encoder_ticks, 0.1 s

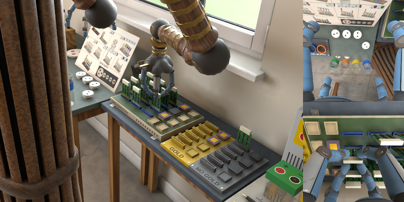R joints 42 35 -97 92 35 -87 28, 556 -59 94, 0 0 -100, 89 45 0, 32, tips 0 -26 179, 25 0 179, 0 26 179, -26 0 179. L joints -48 43 84 111 -44 -107 67, 597 346 297, 3 2 -100, 49 -87 0, 195, tips 0 110 179, 110 0 179, 0 -110 179, -110 0 179. Torso joints 592. Base. Camera -545 -709 791, 74 45 -50, 55 -84 5
2525,2450,942,3092,2444,1053,2370,32,0,-26,179,25,0,179,0,26,179,-26,0,179,1507,2532,3002,3308,1544,827,2809,195,0,110,179,110,0,179,0,-110,179,-110,0,179,592,0,0,2048

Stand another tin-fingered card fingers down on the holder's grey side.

2527,2450,941,3093,2444,1054,2369,28,0,-23,179,22,0,179,0,23,179,-24,0,179,1508,2532,3002,3308,1544,827,2809,195,0,110,179,110,0,179,0,-110,179,-110,0,179,592,0,0,2048
